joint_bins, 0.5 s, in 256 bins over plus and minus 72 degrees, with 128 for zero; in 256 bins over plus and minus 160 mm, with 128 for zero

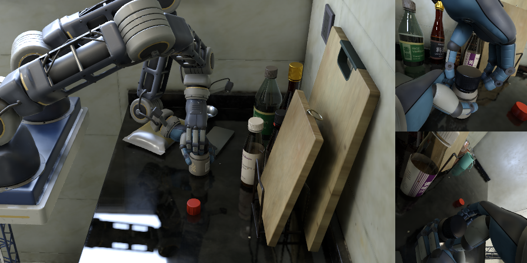R joints -3 59 49 95 118 -89 -10, 629 56 95, 0 0 -100, -4 -100 0, 52, tips 8 5 104, 19 69 105, 5 71 106, -10 66 102. L joints 18 60 8 136 141 76 -126, 630 55 45, 28 -83 -49, -95 -30 -2, 44, tips 15 -11 104, 17 -67 105, 3 -69 105, -11 -67 102. Torso joints 572. Camera 654 -1010 807, -2 84 -54, 100 3 1

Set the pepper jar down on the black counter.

131 122 133 128 130 122 122 186 129 132 129 127 126 128 128 126 127 128 130 128 128 128 128 128 128 128 128 92 127 128 128 128 128 128 128 128 128 128 129 128 128
